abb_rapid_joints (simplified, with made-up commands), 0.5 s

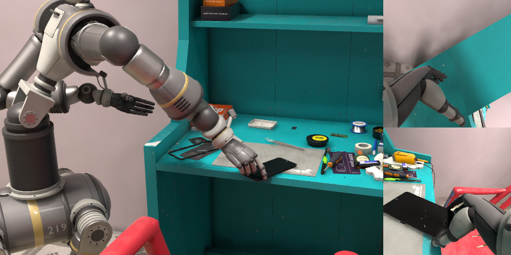R joints 70 105 -79 109 20 -37 147, 517 -608 763, 43 9 -90, 21 -98 0, 47, tips 12 -2 105, 13 77 105, 5 38 53, -8 35 47, -18 35 43. L joints -17 4 -29 144 18 -23 73, 411 -43 828, 37 -93 4, -85 -32 43, 81, tips 13 10 103, 18 -89 104, 3 -89 105, -11 -90 102, -24 -88 86. Torso joints 112. Camera -230 -1834 1407, 39 86 -34, 90 -43 -3
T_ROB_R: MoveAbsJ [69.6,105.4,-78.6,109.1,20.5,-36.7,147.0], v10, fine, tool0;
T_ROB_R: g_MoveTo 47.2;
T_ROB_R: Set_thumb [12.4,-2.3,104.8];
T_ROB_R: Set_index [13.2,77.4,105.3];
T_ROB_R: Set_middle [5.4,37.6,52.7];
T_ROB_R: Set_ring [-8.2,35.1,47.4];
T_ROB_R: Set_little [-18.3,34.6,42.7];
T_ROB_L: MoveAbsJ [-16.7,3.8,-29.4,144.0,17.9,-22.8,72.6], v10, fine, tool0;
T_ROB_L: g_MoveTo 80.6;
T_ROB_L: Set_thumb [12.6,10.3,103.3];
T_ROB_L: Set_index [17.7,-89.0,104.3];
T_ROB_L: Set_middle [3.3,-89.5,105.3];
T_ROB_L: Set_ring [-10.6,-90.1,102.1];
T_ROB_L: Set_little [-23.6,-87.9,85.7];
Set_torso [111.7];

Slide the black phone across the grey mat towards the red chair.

T_ROB_R: MoveAbsJ [69.5,105.6,-78.9,109.8,20.7,-38.1,148.1], v20, fine, tool0;
T_ROB_R: g_MoveTo 31.7;
T_ROB_R: Set_thumb [14.5,14.6,105.8];
T_ROB_R: Set_index [13.1,60.5,105.7];
T_ROB_R: Set_ring [-8.2,36.1,46.4];
T_ROB_R: Set_little [-18.1,34.6,42.6];
